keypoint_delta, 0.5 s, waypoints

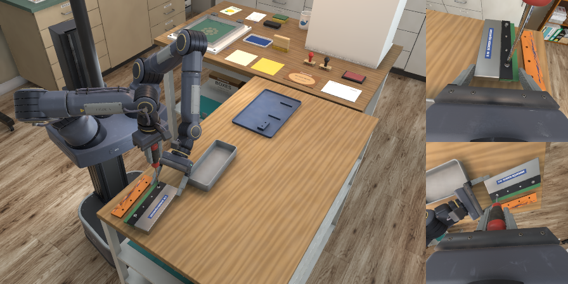R -187 815 849, 1 100 0, -67 1 -74, 29. L -162 973 854, -37 58 -73, -90 0 45, 96. Camera 996, 0 66 75, 100 -1 0

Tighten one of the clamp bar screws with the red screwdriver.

R500508499486499468512499535 L500501500508499495492497503
